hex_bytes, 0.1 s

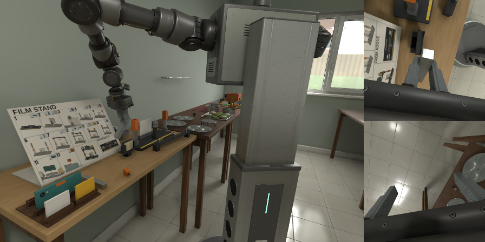R 474 48 1370, 0 100 0, -99 0 -13, 110. L -254 225 909, 13 96 25, 89 0 -46, 19. Camera 417, 1 23 97, 100 -4 0

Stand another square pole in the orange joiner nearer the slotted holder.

8008008008008008000009247817D68039557F8FFF
